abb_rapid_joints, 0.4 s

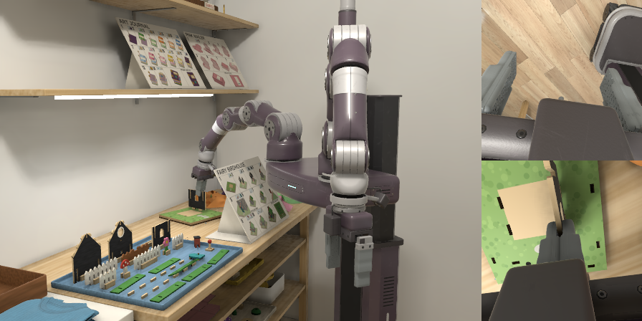R joints 79 73 14 38 7 41 -21, 193 -783 104, 12 -22 -97, -89 -46 -1, 4. L joints 60 17 37 97 0 29 -60, 238 498 202, 0 0 -100, 0 -100 0, 94. Torso joints 805. Base. Camera 743 1289 550, -34 -93 -14, -94 34 -1
T_ROB_R: MoveAbsJ [79.0,73.4,13.6,37.9,6.7,41.3,-21.1], vmax, fine, tool0;
T_ROB_R: g_MoveTo 4.3;
T_ROB_L: MoveAbsJ [60.1,17.4,36.7,97.0,0.0,28.9,-60.1], vmax, fine, tool0;
T_ROB_L: g_MoveTo 94.0;
Set_torso [805.4];
Set_base [0.0,0.0,0.0];

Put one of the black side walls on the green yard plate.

T_ROB_R: MoveAbsJ [79.1,74.0,14.0,37.8,7.4,40.2,-22.3], vmax, fine, tool0;
T_ROB_R: g_MoveTo 0.0;
